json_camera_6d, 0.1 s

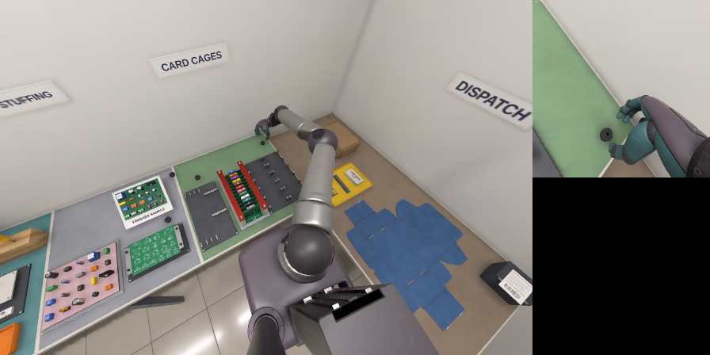R -21 -250 1078, 0 55 83, -78 -52 34, 45, tips 15 17 124, 24 77 125, 6 77 125, -10 40 66, -22 39 60. Base. Camera 824, 0 -55 -84
{"arm": {"position": [-0.021, -0.250, 1.078], "rotation": [-0.628, 0.649, -0.430, -0.778, -0.525, 0.344], "gripper": 0.045, "thumb": [0.015, 0.017, 0.124], "index": [0.024, 0.077, 0.125], "middle": [0.006, 0.077, 0.125], "ring": [-0.010, 0.040, 0.066], "little": [-0.022, 0.039, 0.060]}, "base": [0.000, 0.000, 0.000]}

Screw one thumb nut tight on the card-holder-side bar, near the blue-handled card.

{"arm": {"position": [-0.021, -0.237, 1.097], "rotation": [-0.627, 0.653, -0.425, -0.779, -0.524, 0.344], "gripper": 0.045, "thumb": [0.015, 0.016, 0.124], "index": [0.024, 0.077, 0.125], "middle": [0.006, 0.077, 0.125], "ring": [-0.010, 0.040, 0.066], "little": [-0.022, 0.039, 0.060]}, "base": [0.000, 0.000, 0.000]}
